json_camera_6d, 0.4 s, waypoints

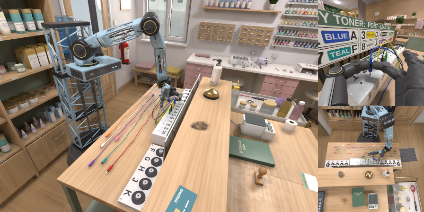R 108 -40 1155, 29 54 -79, -96 12 -27, 4, tips 0 -15 159, 30 96 176, 0 12 160, -30 95 176. Camera 682, 4 -85 -52
{"arm": {"position": [0.108, -0.040, 1.155], "rotation": [0.052, -0.834, -0.550, -0.956, 0.117, -0.268], "gripper": 0.004, "thumb": [0.000, -0.015, 0.159], "index": [0.030, 0.096, 0.176], "middle": [0.000, 0.012, 0.160], "ring": [-0.030, 0.095, 0.176]}}

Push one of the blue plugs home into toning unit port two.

{"arm": {"position": [0.109, -0.032, 1.156], "rotation": [0.061, -0.831, -0.553, -0.959, 0.105, -0.264], "gripper": 0.000, "thumb": [0.000, 0.002, 0.147], "index": [0.030, 0.095, 0.176], "middle": [0.000, -0.011, 0.145], "ring": [-0.030, 0.096, 0.176]}}
